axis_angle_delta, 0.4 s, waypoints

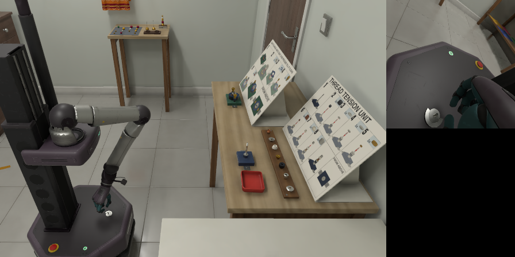R 129 26 296, 0 0 -100, -44 -90 0, 6, tips 17 32 106, 18 62 108, 7 44 74, -10 40 66, -21 39 59. Base. Camera 603 -1032 1563, 0 82 -57, 100 1 1

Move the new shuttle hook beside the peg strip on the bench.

position: 0.9 -0.1 -4.1; rotation: -0.10 -0.99 0.08 0.4; gripper: 0.6; thumb: 0.0 0.0 0.1; index: 0.0 0.0 0.0; middle: 0.0 0.0 0.0; ring: 0.0 0.1 -0.1; little: 0.0 0.0 -0.1
base: 0.0 0.0 0.0
